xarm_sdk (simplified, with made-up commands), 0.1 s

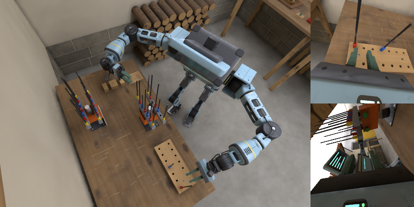R 492 -321 938, -7 100 0, 0 0 -100, 44. L 720 337 857, 72 -39 -57, -47 -88 0, 27. Base. Camera 948 181 1876, -40 -25 -88, -63 78 7
right.set_servo_cartesian([492.4, -321.5, 937.7, -89.8, 0.2, 3.8])
right.set_gripper_position(340)
left.set_servo_cartesian([720.2, 336.5, 856.8, 179.8, -55.2, -27.9])
left.set_gripper_position(205)
base.move(0.0, 0.0, 0.0)

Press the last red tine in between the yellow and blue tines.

left.set_servo_cartesian([745.7, 352.7, 836.6, 180.6, -55.4, -28.1])
